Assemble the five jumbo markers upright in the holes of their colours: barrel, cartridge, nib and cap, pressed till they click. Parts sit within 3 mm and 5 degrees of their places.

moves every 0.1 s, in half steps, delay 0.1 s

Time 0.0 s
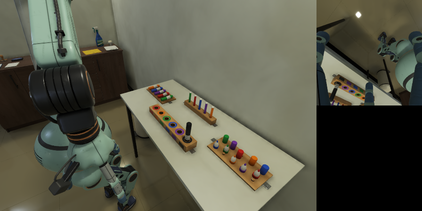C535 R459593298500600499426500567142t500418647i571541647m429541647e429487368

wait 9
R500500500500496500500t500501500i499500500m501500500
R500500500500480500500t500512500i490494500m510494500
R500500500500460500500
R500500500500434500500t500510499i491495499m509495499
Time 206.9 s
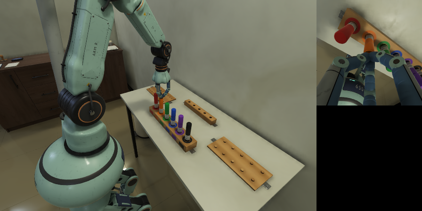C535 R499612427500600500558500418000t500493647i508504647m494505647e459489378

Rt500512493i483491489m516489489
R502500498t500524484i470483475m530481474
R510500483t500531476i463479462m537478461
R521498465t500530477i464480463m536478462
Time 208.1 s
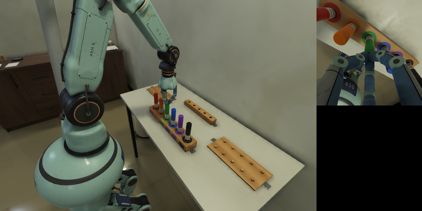C535 R507613414500600500558500418000t500492646i507503646m495504646e461489375

R498534500t500506497m507496497
R498528498i492498497
R498508500t500507498i492497497m507496497
R498488500
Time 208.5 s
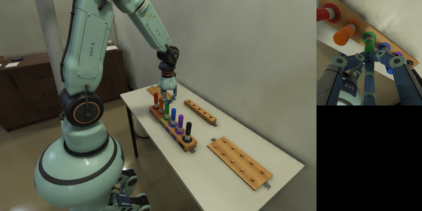C535 R507613414500600500558500418000t500492646i507503646m495504646e460489374

R500486500t500507498m508495497
Rt500507497i490496495m509494495
R500498500t500508496i489495494m510493494
Rt500510496i488494494m512492493
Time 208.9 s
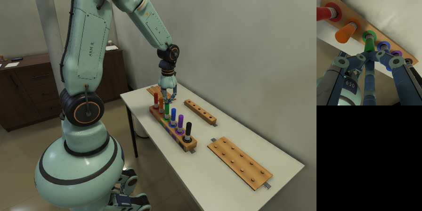C535 R507612413500600500558500418000t500493647i507503646m495504647e459488373

R502500498t500510495i487493493m513491492
R510498483t500511495i486493492m514491491
R519498465t500512494i485492491m515490490
R529498448t500506497i492496496m507494495
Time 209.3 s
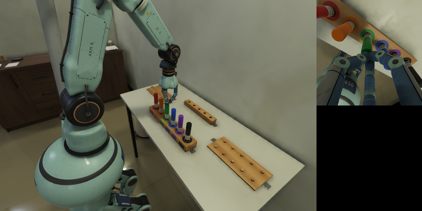C535 R509611410500600500558500418000t500494647i507503647m495504647e459488372

R534500439t500503498i495498497m505496497
R526504454
R511512478
R503520494
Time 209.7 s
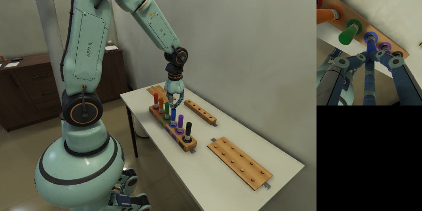C535 R515612400500600500558500418000t500493647i508503647m495504647e461488370

R502526500
R500530500m505497497
R498534500t500507496i491497496m508496496
R498534500
